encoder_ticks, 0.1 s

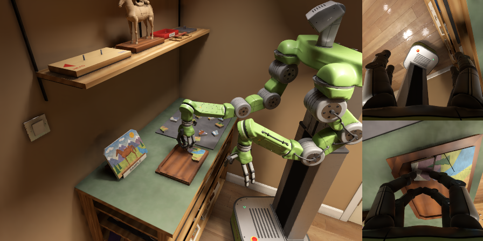R joints -11 17 46 39 139 124 7, 603 -89 859, 3 4 -100, -77 63 0, 24, tips 18 -19 147, 18 21 147, -18 5 141, -18 -6 142. L joints -4 -50 80 87 109 160 -128, 357 181 908, 0 0 -100, 49 -87 0, 126, tips 18 74 147, 18 -74 147, -18 -74 147, -18 74 147. Torso joints 702. Base. Camera 653 965 1680, -2 -85 -52, -100 1 1
1924,2244,2568,2493,3626,3458,2131,24,18,-19,147,18,21,147,-18,5,141,-18,-6,142,2007,1480,2958,3041,3287,3873,592,126,18,74,147,18,-74,147,-18,-74,147,-18,74,147,702,0,0,2048

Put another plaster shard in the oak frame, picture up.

1923,2234,2566,2501,3631,3451,2136,9,18,0,139,18,-6,135,-18,-5,136,-18,6,136,2007,1480,2958,3041,3287,3873,592,126,18,74,147,18,-74,147,-18,-74,147,-18,74,147,702,0,0,2048
